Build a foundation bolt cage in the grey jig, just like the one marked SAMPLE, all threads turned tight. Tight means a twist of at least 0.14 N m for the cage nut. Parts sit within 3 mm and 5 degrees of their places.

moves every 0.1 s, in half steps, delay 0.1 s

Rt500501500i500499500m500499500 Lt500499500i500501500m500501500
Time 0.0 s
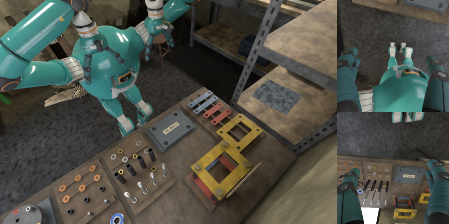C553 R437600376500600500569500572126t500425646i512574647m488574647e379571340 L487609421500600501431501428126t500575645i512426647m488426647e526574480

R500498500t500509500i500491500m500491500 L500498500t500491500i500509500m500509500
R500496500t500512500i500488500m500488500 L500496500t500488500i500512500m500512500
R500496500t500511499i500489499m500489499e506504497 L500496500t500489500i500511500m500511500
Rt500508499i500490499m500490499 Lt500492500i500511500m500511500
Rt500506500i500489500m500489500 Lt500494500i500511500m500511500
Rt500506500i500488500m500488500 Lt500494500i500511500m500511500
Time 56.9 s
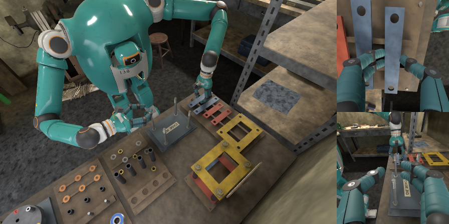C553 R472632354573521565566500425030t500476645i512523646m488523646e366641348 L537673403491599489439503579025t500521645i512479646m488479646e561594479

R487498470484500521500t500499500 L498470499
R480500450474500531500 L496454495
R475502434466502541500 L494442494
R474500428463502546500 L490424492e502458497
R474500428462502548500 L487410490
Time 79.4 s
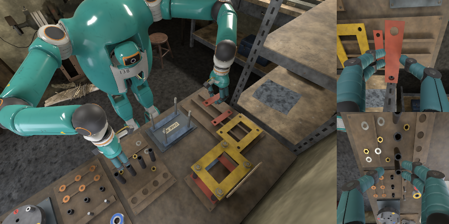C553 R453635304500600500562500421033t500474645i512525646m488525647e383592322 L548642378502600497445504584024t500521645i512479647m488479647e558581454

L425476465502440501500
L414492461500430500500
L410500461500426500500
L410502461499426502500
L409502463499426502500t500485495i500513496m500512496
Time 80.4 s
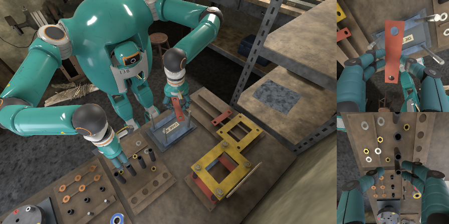C553 R453635304500600500562500421033t500474645i512525646m488525647e383593322 L503637358503600501404503474025t500521645i512479647m488479647e539579421

L440502476500450500500t500486495i500512496m500511496
L463500484498468499500
L483498493498484499500
hold
L500500500
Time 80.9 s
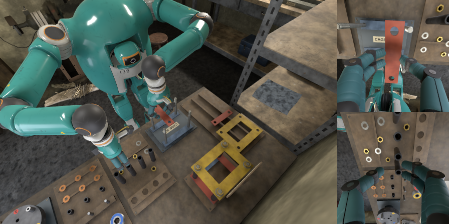C553 R453635304500600500562500421033t500474645i512525646m488525647e383593322 L489637352503600502421504439025t500521645i512479647m488479646e530579412

hold
L497500498
L489504491
L482506483498500499500
L477508480
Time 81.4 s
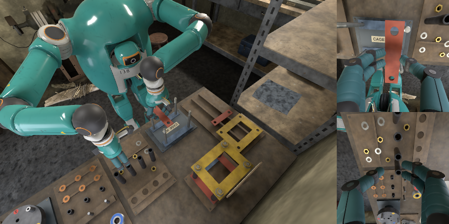C553 R453635304500600500562500421033t500474645i512525646m488525647e383593322 L487638351503600502421504439025t500521645i512479647m488479646e529580411

L475510479497500496500
L484512487
L496512495
L500514500
L500512500
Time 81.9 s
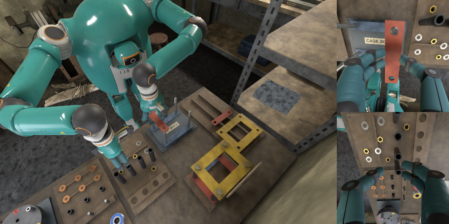C553 R453635304500600500562500421033t500474645i512525646m488525647e383593322 L483641347505600501421504438025t500521645i512479647m488479646e524581408

L500510500
L500510500
hold
hold
hold
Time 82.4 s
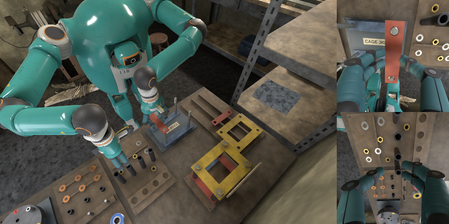C553 R453635304500600500562500421033t500474645i512525646m488525647e383593322 L483644347505600501421504438025t500521645i512479647m488479646e524582408

L500510500
L500526500
L500546500
L500562500
L500576500
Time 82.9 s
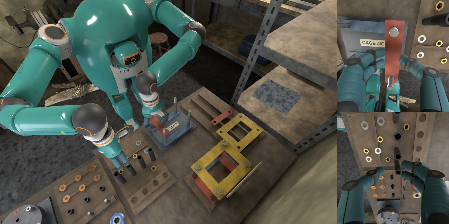C553 R453635304500600500562500421033t500474645i512525646m488525647e383593322 L483651347505600501421504438025t500521645i512479647m488479646e523585408

L500578500
L500568500
L500554500
L500538500
L502526501t500489496i500510497m500508498
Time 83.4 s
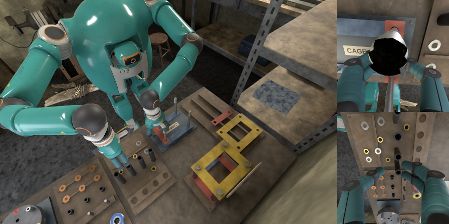C553 R453635304500600500562500421033t500474645i512525646m488525647e383593322 L483670347505600501421504438025t500521645i512479647m488479646e521596408

L500514500t500496499i500503499m500503499
L500504500t500501500i500499500m500499500
Lt500502500i500498500m500498500
Lt500503500i500497500m500497500
L500500500t500503500i500496500m500496500
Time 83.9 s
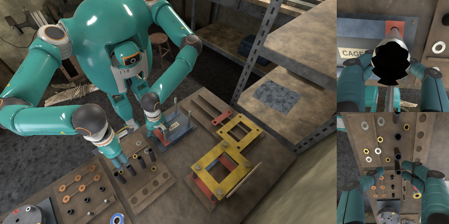C553 R453635304500600500562500421033t500474645i512525646m488525647e383593322 L483672347505600500421504438029t500524646i512477647m488477647e521598408

Lt500503500m500498500
Lm500499500
hold
hold
L500486500
L500466500
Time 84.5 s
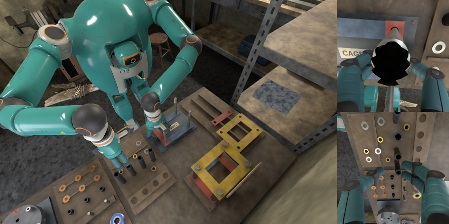C553 R453635304500600500562500421033t500474645i512525646m488525647e383593322 L483672347505600501421504438036t500527646i512474647m488475647e521598408

L500440500
L500420500
L500406500m500499500
L499400502
L503400504
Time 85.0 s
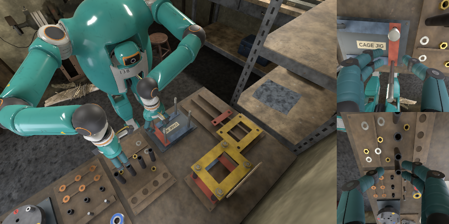C553 R453635304500600500562500421033t500474645i512525646m488525647e383593322 L484652347505600500421504438036t500527646i512474647m488474647e523588408

L513408505502504501500
L543440513502524501500
L576476524500544500500
L594496529502552501500
L600500531503554499500
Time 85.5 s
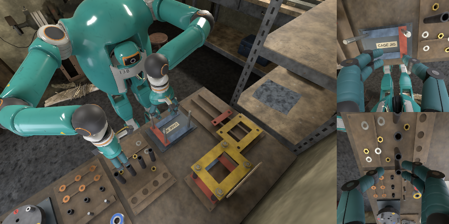C553 R453636304500600500562500421033t500474645i512525646m488525647e383593322 L495636351504600499410504457036t500527646i512474647m488474647e531578413

L598502530501554498500
L597504531501554498500
L599502532503554499500
L600502531502554501500
L598504530500554500500
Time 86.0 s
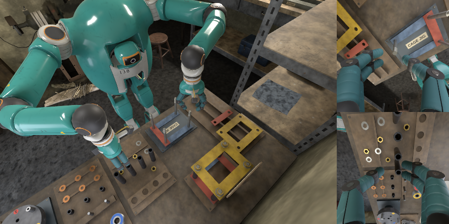C553 R453635304500600500562500421033t500474645i512525646m488525647e383593322 L522636360504600499400504507036t500527646i512474647m488474647e546578428

L595510530501554498500
L589526529501556498500
L582546525503558499500
L575566521503560499500
L565574518501556498500
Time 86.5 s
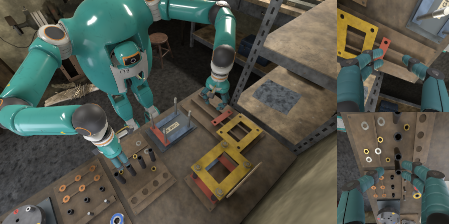C553 R453635304500600500562500421033t500474645i512525646m488525647e383593322 L547644368503600498418503557036t500527646i512474647m488474647e554581442

L558574519500544500500
L552568518500532500500
L539552513
L522532505498506499500
L510514503
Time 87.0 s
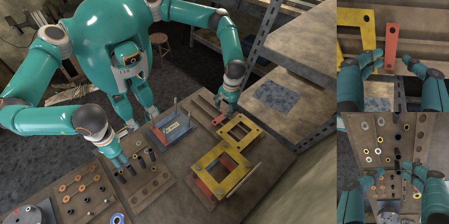C553 R453635304500600500562500421033t500474645i512525646m488525647e383593322 L560661372502600498438503579036t500527646i512474647m488474647e555590447

L503504502
L500500500
hold
R502502501 L499502497
R512506507 L500514496501502498500
R528510516 L499528493501504498500
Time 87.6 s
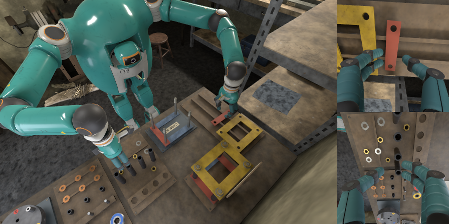C553 R453636305500600500562500421033t500474645i512525646m488525647e383593322 L561663372502600497439504579036t500527646i512474647m488474647e555591447

R552516529 L501536494500506500500
R571520542 L500538496
R579524547 L501534498500502500500
R576522545 L501524498
R557516534 L498514499
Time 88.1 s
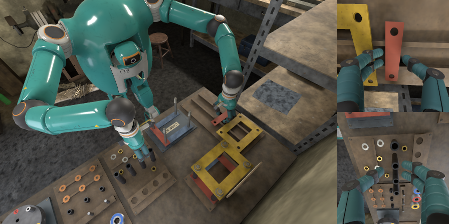C553 R470641314500600500562500421033t500474645i512525646m488525647e396596323 L561672371502600497442504581036t500527646i512474647m488474647e554596445

R536512522
R517506510 L500500500
R505502503
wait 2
Lt500495500i500505500m500504500
Lt500494500i500506500m500505500
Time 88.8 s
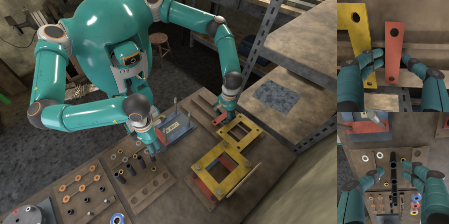C553 R477643318500600500562500421033t500474645i512525646m488525647e404598325 L561673371502600497442504581036t500527646i512474647m488474647e553597444

Lt500494500i500506500m500505500
Lt500499500i500505500m500505500
Lt500493497i500505498m500504498
Lt500486495i500509496m500508497
L500498500t500483493i500511495m500510496
L500484500t500483494i500512496m500511497
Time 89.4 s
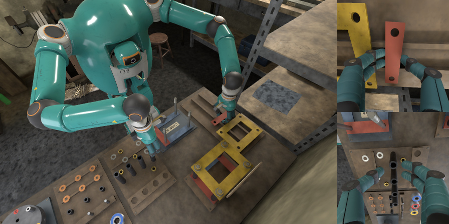C553 R477643318500600500562500421033t500474645i512525646m488525647e404598325 L561673371502600497442504581026t500522645i512479647m488479646e553597444

L498470499i500513496m500512496
L497456498t500484494
L493444496
L490426492
L487412490
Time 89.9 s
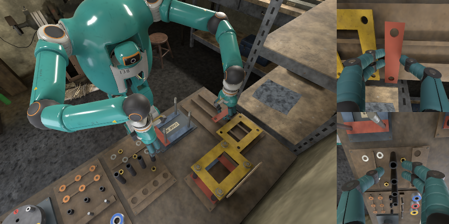C553 R477643318500600500562500421033t500474645i512525646m488525647e404598325 L560664370503600497442504581025t500521645i512479646m488479646e554592445

L481404489
L478408490
L472428493502490501500
L464450498501476503500
L458470502499456502500
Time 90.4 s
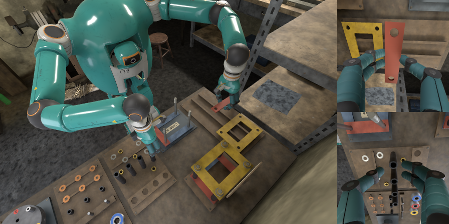C553 R477643318500600500562500421033t500474645i512525646m488525647e404598325 L555641368503600497439504579025t500521645i512479646m488479646e554581444

L453482506500438500500
L448492507500430500500
L442500509500428500500
L440502510501428503500e496492491
L438502509501426503500
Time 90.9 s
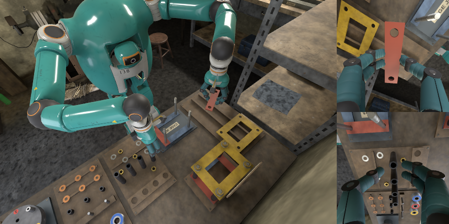C553 R477643318500600500562500421033t500474645i512525646m488525647e404598325 L542636369504600499407504536025t500521645i512479646m488479646e554578443

L440502510500426500500
L440502510500428500500
L441502508499428502500
L441502508499430502500
L450500507502440501500
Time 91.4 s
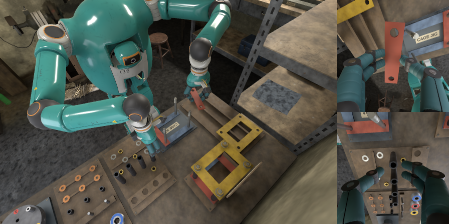C553 R477643318500600500562500421033t500474645i512525646m488525647e404598325 L525637372503600501405504468025t500521645i512479646m488479646e552577440

L465500506502456501500
L482502504500476500500
L495500502
hold
hold
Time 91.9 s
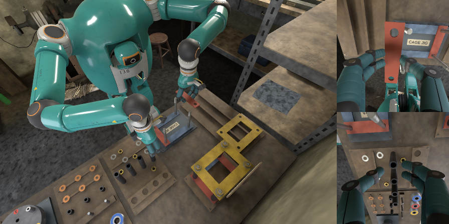C553 R477643318500600500562500421033t500474645i512525646m488525647e404598325 L517637373503600502421504439025t500521645i512479646m488479646e551578437

L490504492502500501500
L481508485
L475510479502500501500
L477510480503500499500
L484512487
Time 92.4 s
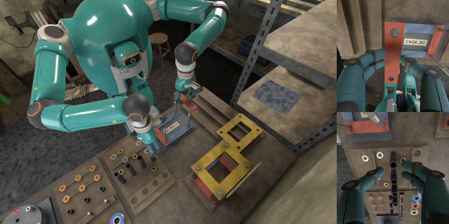C553 R477643318500600500562500421033t500474645i512525646m488525647e404598325 L513639370502600504421504439025t500521645i512479646m488479646e549579433

L494512494
L498512499
L500512500
L500512500
L500510500
